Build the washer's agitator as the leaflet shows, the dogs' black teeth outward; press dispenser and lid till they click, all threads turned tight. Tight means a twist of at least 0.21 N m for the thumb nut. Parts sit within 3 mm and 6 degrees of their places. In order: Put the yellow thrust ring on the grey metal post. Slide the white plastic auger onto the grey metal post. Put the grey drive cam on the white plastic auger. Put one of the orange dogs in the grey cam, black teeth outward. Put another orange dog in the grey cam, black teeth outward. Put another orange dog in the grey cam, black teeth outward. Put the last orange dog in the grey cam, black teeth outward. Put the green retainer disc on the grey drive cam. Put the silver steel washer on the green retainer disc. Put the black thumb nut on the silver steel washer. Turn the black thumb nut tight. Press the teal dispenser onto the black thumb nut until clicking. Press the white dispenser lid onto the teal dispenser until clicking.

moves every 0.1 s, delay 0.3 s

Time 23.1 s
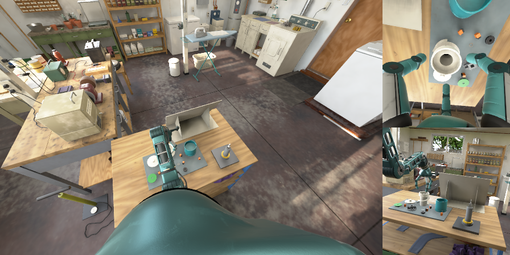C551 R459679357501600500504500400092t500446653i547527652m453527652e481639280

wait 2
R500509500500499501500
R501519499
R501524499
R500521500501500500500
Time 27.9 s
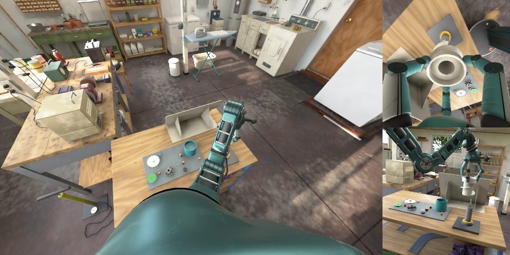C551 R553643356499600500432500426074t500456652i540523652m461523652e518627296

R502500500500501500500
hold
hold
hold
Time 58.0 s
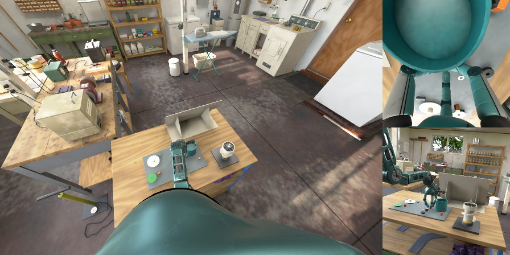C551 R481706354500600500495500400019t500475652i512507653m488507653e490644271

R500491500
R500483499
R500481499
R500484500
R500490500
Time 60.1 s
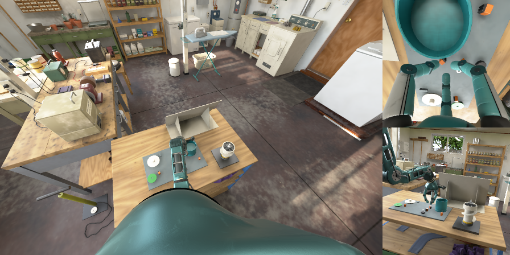C551 R481698354500600500495500400026t500475652i516509653m484509653e490644271

hold
hold
R500508500
R500515500500499500500
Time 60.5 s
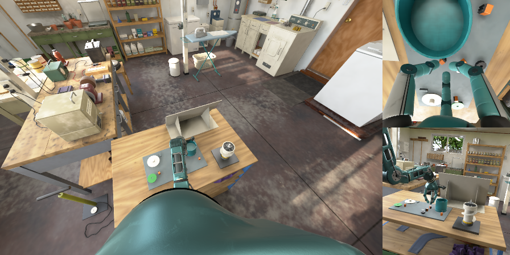C551 R481698354500600500495500400020t500475652i513507653m487507653e490644271

R500519500
R500517500
R500511500
R500505500
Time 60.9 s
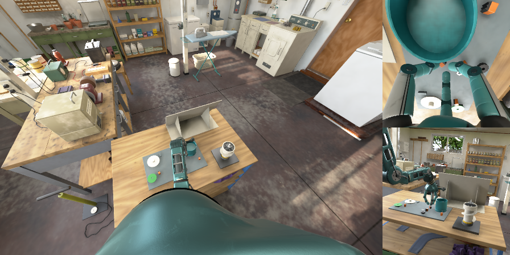C551 R481702354500600500496500400019t500475652i512507653m488507653e490644271

hold
hold
R500500500
hold
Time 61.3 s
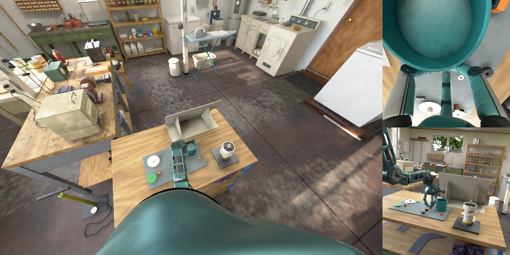C551 R481706354500600500496500400019t500475652i512507653m488507653e490644271

Rt500504501i497498500m504498500
hold
Rt500505500m504498499
Rt500505499m505497498
hold
Rt500504499m505497498
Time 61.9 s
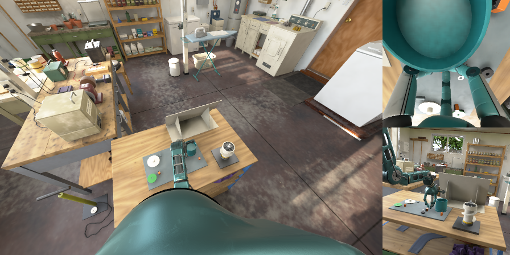C551 R481706354500600500496500400013t500478653i510506653m490506653e490644271

Rt500506499m505497498
Rt500507498i498499499m506497497
Rt500508498m506496497
Rt500508497i497498498m507496496
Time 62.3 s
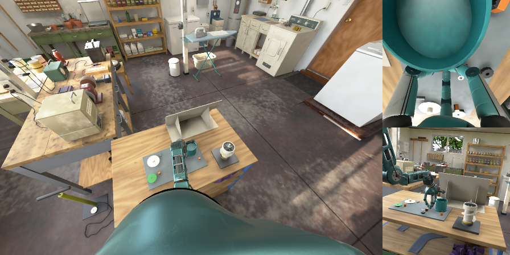C551 R481706354500600500496500400010t500480653i510506653m492504652e490644271

Rt500509496i496498498
hold
hold
R500489500
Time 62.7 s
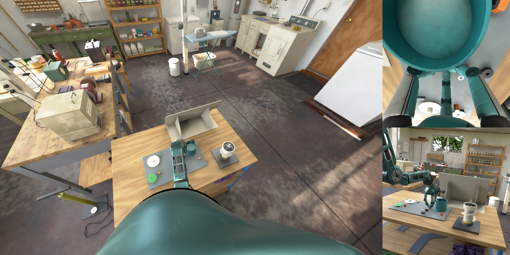C551 R481706354500600500496500400009t500482653i509505653m492504652e490644271

R502477499
R511463495501503499500
R524457489501506498500
R539457481502510498500
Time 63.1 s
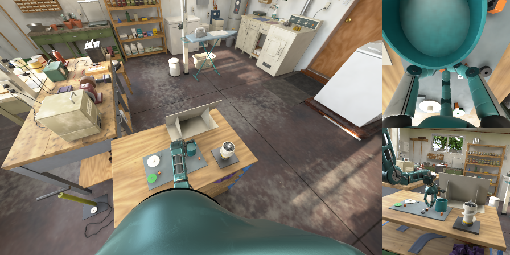C551 R481703354500600500496500400008t500482653i509505652m492504652e490644271

R550462475503513498500
R557467472503517497500
R560469474503519497500
R563473481503521496500
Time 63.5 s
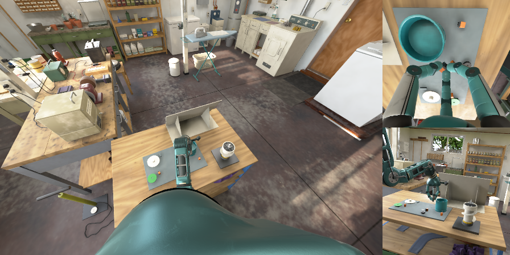C551 R492687348502600503486503401008t500482653i509505652m492504652e493645266

R565477488503522496500
R568482498503523496500
R569487506503523496500
R567492513503521496500
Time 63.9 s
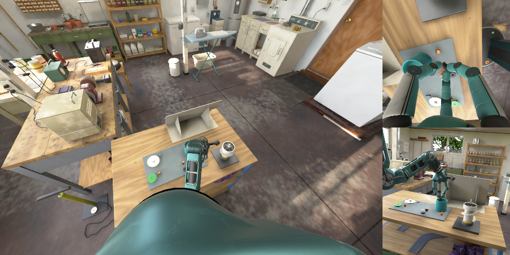C551 R516675339507599507461509409008t500482653i509505652m492504652e496647260

R562495517503518496500
R553496517502514496500
R543497514502510496500
R530498510501506497500
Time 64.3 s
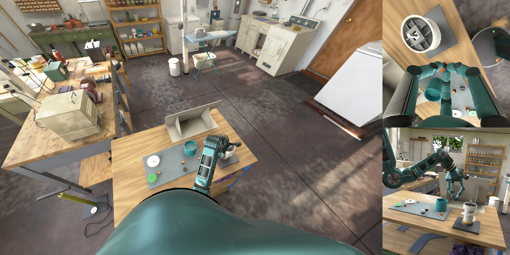C551 R543670341513599508436515425008t500482653i509505652m492504652e502645266

R518499506501504498500
R509499504
hold
hold
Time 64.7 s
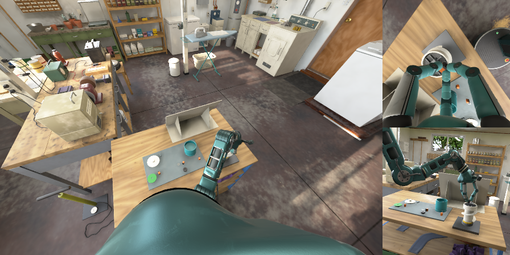C551 R559669346518598508427519434008t500482653i509505652m492504652e509641274

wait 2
R501503501499498500500
R501506502499496499500
R501507502
R500507501
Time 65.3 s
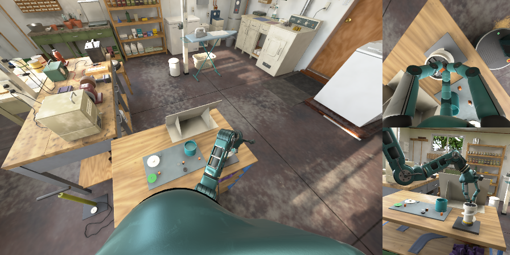C551 R561669347519598509427520435008t500482653i509505652m492504652e510641276

R499506501
R499505501
R499504501
R500504501
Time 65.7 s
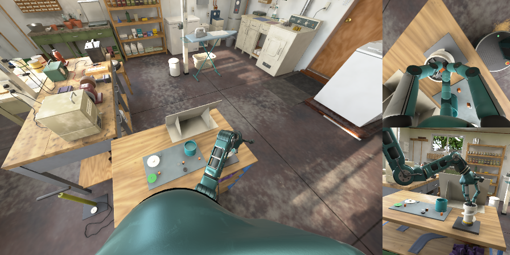C551 R561672348520598508429520432008t500482653i509505652m492504652e510641275

R499503500
Rt500500499i499500500
R498500500t500501499
R498500500500500501500t500502498
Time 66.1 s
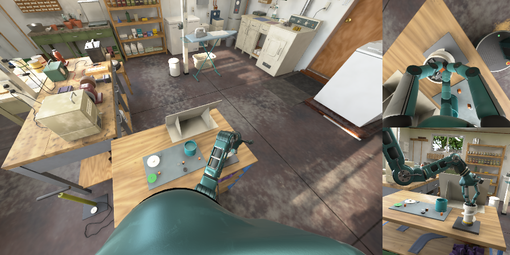C551 R561673348520598508429520432008t500482653i509505652m492504652e510641275

R499501500499500503500t500505497
R502502501497500506500t500507497
R504502501496500508500t500510496
R504502501496500510500
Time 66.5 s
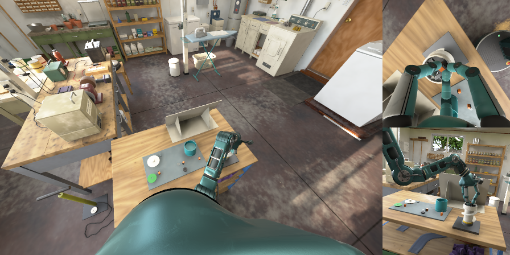C551 R560674348519598508429520432009t500479653i509505653m494503652e510641275

R504503502496500510500
R504504502496500510500t500502501
R503505501497500506500t500503500
R501505500498500503500t500505500i499499499
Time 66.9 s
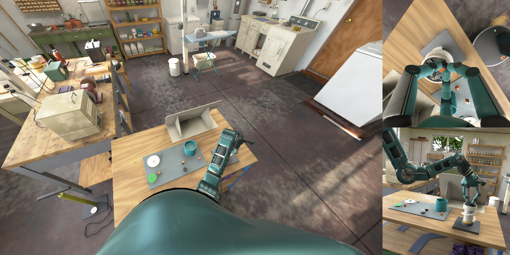C551 R561674348509600504428509432008t500481652i509505653m494504652e514639279

Rt500508498
R500502501t500510497
Rt500509496
hold
